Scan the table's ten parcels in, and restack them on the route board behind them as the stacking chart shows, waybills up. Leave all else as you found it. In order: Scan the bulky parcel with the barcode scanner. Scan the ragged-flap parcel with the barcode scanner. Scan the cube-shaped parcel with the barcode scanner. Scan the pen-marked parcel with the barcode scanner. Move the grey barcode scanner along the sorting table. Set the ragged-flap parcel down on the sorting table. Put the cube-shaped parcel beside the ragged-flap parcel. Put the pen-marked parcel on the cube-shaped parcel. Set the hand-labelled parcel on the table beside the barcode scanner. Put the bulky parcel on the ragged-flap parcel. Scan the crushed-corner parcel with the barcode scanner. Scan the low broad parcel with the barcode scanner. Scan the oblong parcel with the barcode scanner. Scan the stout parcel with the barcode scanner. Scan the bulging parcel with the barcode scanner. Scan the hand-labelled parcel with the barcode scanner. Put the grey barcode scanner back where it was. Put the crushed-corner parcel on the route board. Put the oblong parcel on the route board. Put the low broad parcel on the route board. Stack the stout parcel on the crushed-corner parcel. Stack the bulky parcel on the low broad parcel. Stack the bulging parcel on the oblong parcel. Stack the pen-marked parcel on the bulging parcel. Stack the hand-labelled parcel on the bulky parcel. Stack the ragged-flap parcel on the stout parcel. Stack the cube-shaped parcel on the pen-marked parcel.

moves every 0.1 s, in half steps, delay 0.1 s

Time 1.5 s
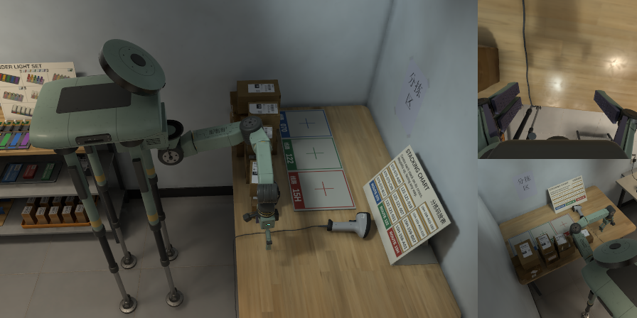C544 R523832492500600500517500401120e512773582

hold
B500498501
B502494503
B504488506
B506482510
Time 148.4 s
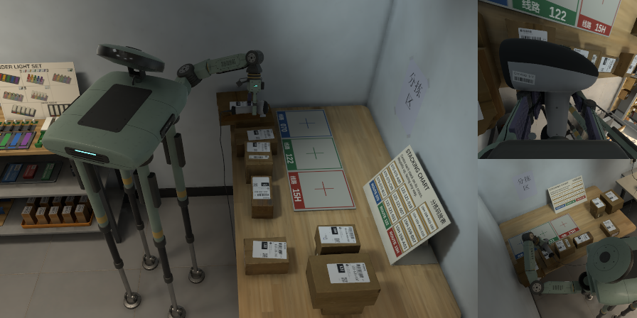C544 R515798649497591458515459410051e436777695

R509570505537512495500
R511568504537512495500
R511564504533510497500
R509560505529508496500
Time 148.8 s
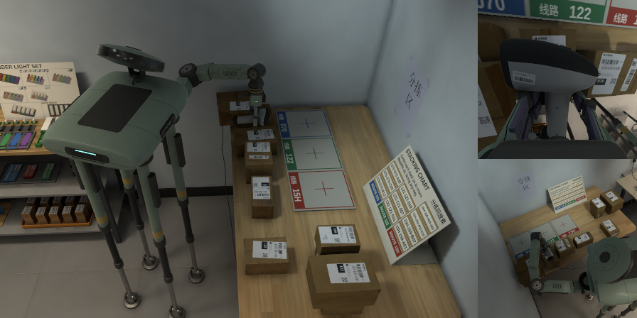C544 R517814650498599485506485401051e438776694

R505552502518506497500
R503544501510504498500
R500540500
R499536498500500500510
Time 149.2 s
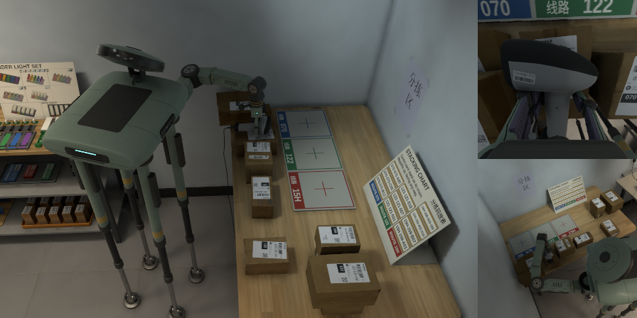C544 R519826651500600500501500400051e440777693

R500522500500500500504
R500506500500500500500
hold
R500500500498500501490
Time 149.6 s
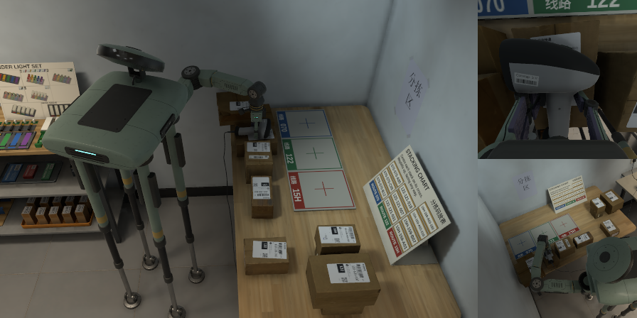C544 R518831651500600500501500400056e440780693

hold
R500500500500500500500
hold
hold
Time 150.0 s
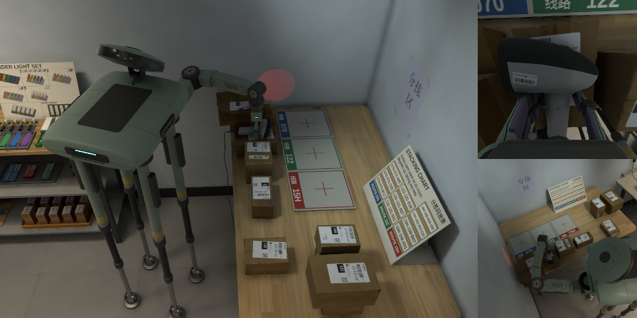C544 R519831651500600500501500400051e440780693

R500500500500500500492
hold
hold
R500476500500500500504
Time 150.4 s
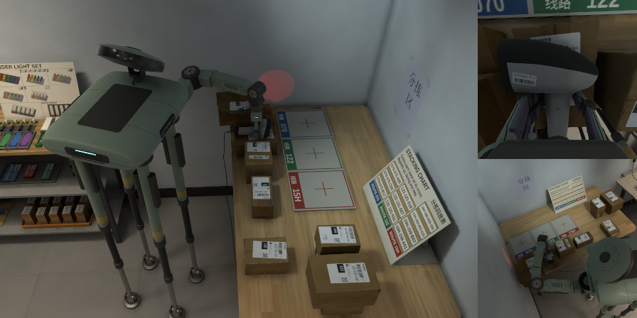C544 R518831651500600500501500400051e440780693

R501452502498498501500
R505440502492496501500
R512444502485492504500
R519458503475488507500
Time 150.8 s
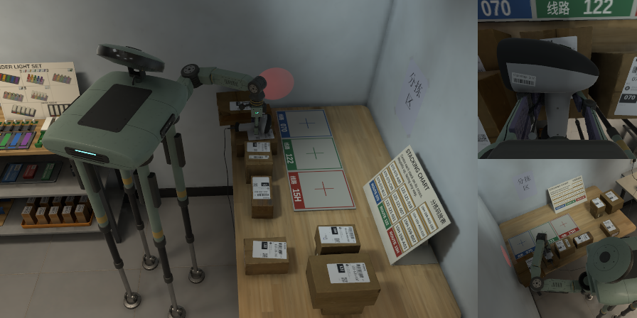C544 R519823651499600498502498400051e440776693

R522468506468486507500
R524474505468486507500
R524474505468484507500
R524474505468484507500
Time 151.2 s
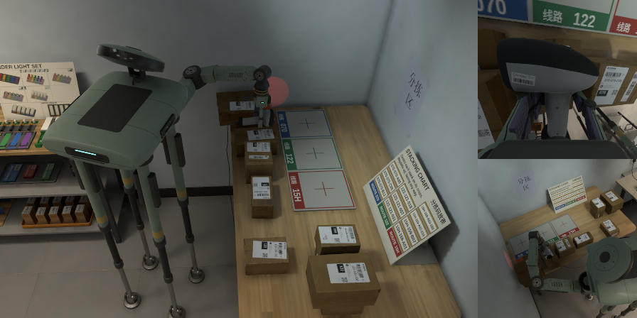C544 R523815652495597476513477404051e443779692

R524474505468484507500
R523474503468484507500
R524474505468484507500
R524474505468486507500
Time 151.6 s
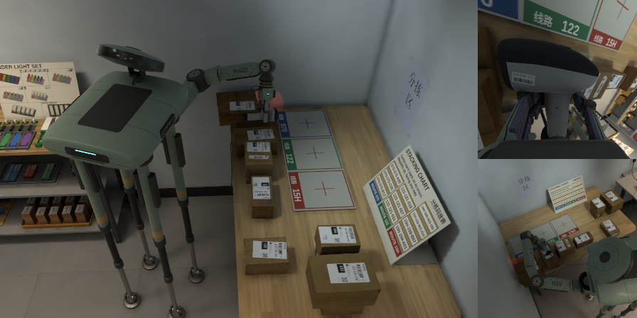C544 R528810653494588453526456414051e447783691

R521476504470486506500
R517480504475488507500
R512484503483492505500
R507492501490496502500
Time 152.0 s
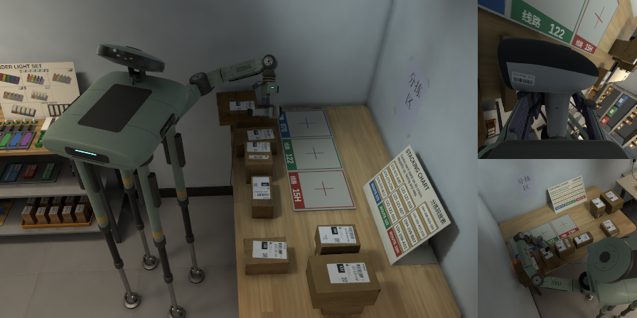C544 R533804654495574433538439430051e451787689

hold
R500500500
hold
hold
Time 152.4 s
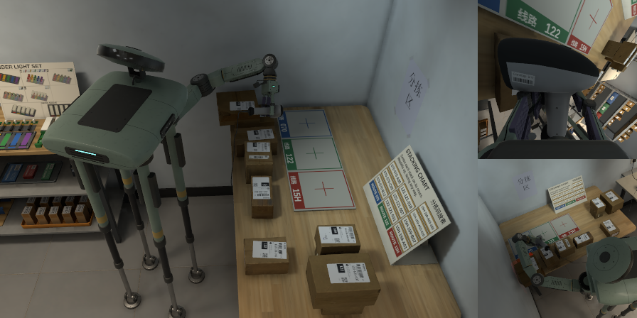C544 R534804654496572431539437432051e451788689

R489496500
R475490502
R466486506
R464484507
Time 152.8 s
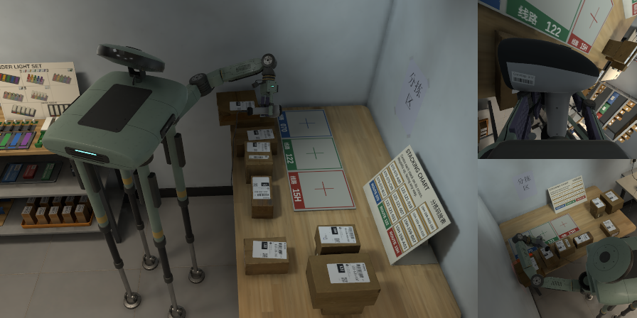C544 R532803654496572431539438432050e449788690

R467486505e469492513
R469488504
R480492504
hold
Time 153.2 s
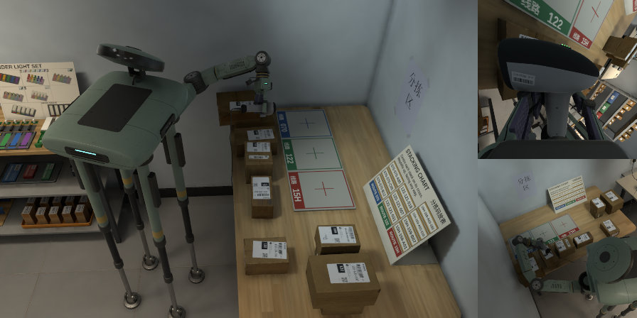C544 R524800655496572431539438432050e442787694

R500500500
hold
hold
R499504498506502499500
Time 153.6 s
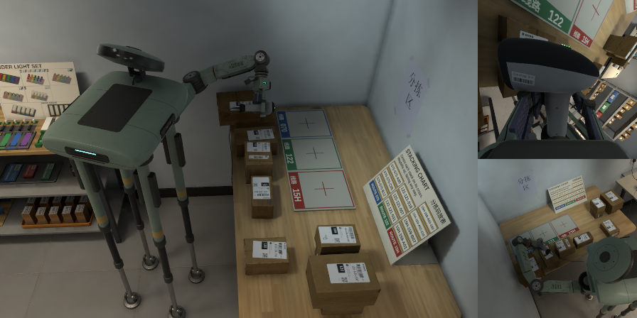C544 R523800655496572431539437432050e441787694

R497512497514506496500
R494522496520510496500
R494528496525512493500
R493530494530514494500
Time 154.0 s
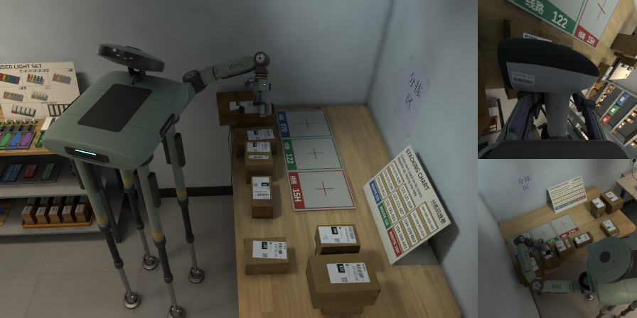C544 R523803655495580440533445424051e441785694

R492532492532516493500
R492532492532516493500
R493532494532514493500
R493530494531514491500
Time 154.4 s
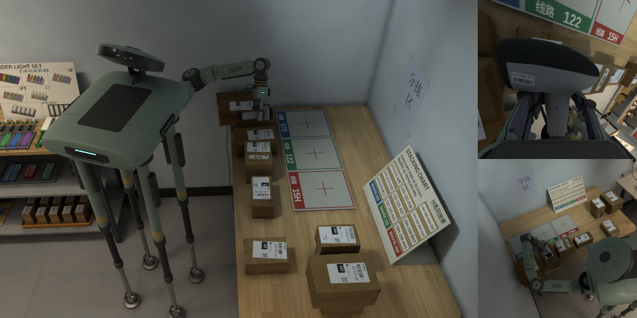C544 R521810653494590458523460411051e441783694

R493530494531516491500
R493530494530514494500
R494530492530514494500
R495530493528514495500
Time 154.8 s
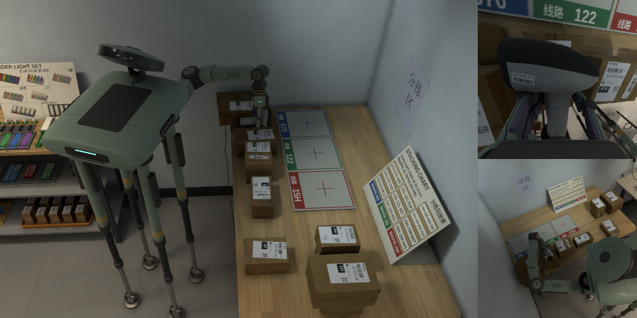C544 R520817652496598481511481402051e440779693

R493530494525512493500
R496532495517508495500
R497534499
R500534500
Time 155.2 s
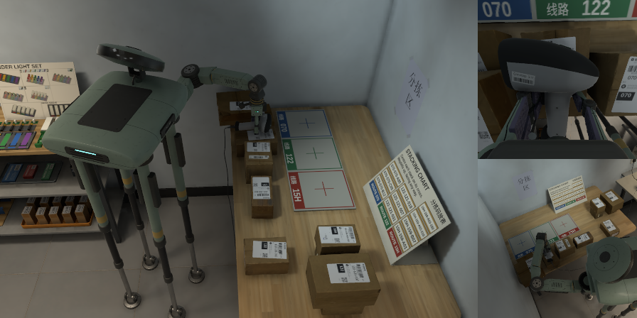C544 R519824651500600499502499400051e440777693

R500534500500500500510
R500524500500500500504
R500510500500500500500
hold
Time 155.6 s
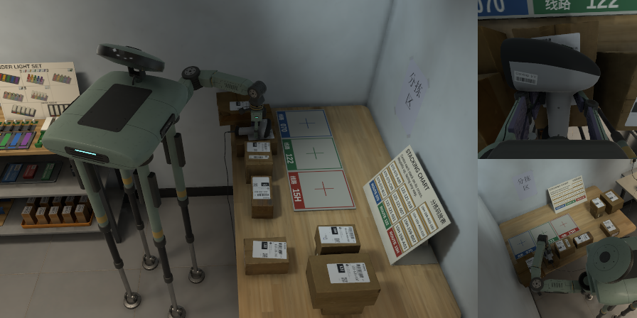C544 R519831651500600500501500400056e440780694

R500502500500500500490
hold
hold
hold
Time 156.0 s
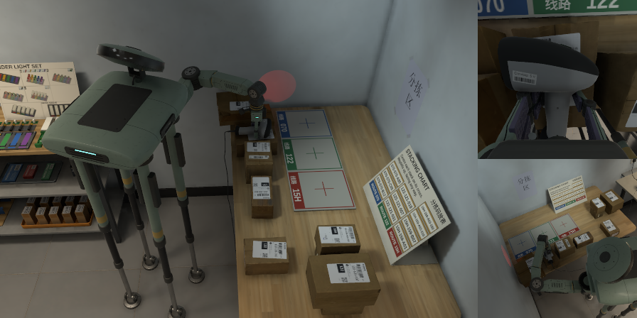C544 R519831651500600500501500400051e440781694

hold
R500500500500500500492
hold
R500500500500500500504
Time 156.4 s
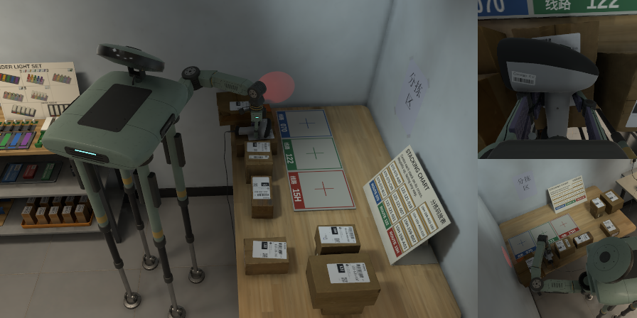C544 R519831651500600500501500400051e440780694

hold
hold
hold
hold
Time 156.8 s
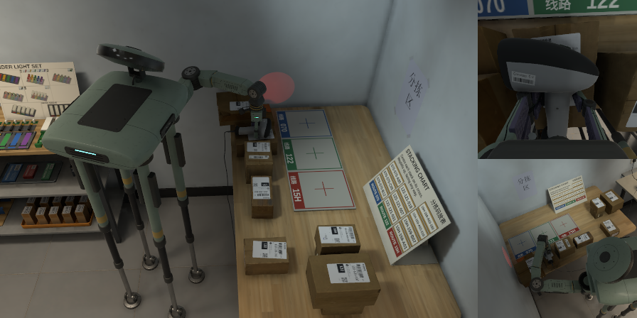C544 R519831651500600500501500400051e440780694

R500478500
R501456497498500501500
R504442485494498501500
R506444469486498504500
